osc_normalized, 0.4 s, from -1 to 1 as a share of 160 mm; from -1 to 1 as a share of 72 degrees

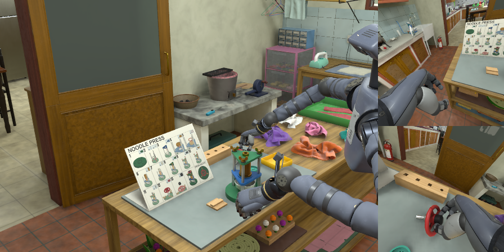R 558 -488 69, 17 25 -95, 83 -55 0, 10, tips 15 30 124, 15 65 125, 6 44 68, -10 40 60, -21 39 54. L 441 300 235, 7 -42 -91, -99 -17 0, 15, tips 15 -26 124, 15 -68 125, 7 -43 74, -10 -40 66, -22 -39 59. Base. Camera 317 1412 978, 25 -89 -37, -97 -26 -3

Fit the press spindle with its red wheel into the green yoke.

[0.076, 0.114, 0.108, -0.157, 0.106, 0.005, 1.00, 0.000, 0.000, 0.000, 0.000, 0.000, 0.000, 0.001, 0.000, -0.015, 0.001, 0.005, -0.007, -0.001, 0.003, -0.007, 0.000, 0.000, 0.000, 0.000, 0.000, 0.000, 0.68, 0.000, 0.000, 0.000, 0.000, 0.000, 0.000, 0.000, 0.000, 0.000, 0.000, 0.000, 0.000, 0.000, 0.000, 0.000, 0.000, 0.000, 0.000]
